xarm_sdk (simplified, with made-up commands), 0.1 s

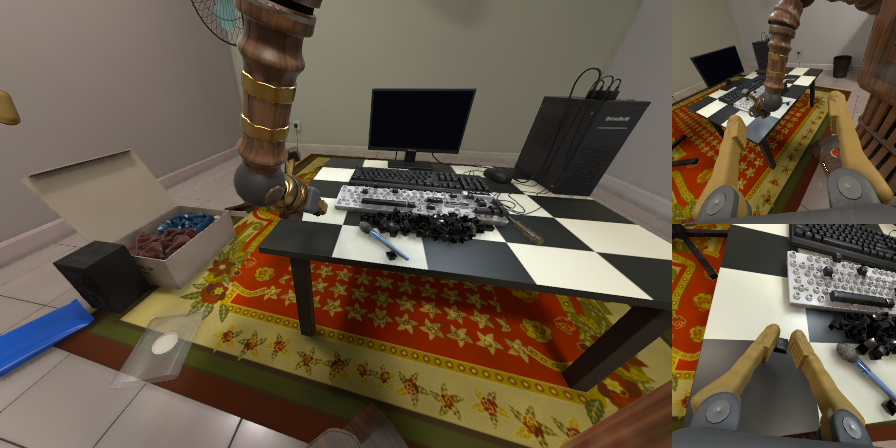R 558 -262 455, 46 -67 -59, -82 -57 0, 12. L 453 104 691, -20 -97 -12, -98 19 12, 100. Camera 139 -48 701, 71 -46 -53, -54 -84 0
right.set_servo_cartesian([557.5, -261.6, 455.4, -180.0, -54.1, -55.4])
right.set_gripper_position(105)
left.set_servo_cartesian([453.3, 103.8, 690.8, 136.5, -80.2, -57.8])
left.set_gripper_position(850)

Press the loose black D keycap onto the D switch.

right.set_servo_cartesian([564.4, -313.7, 477.9, -179.9, -54.1, -52.0])
right.set_gripper_position(85)
left.set_servo_cartesian([453.3, 103.7, 690.9, 136.4, -80.1, -57.7])
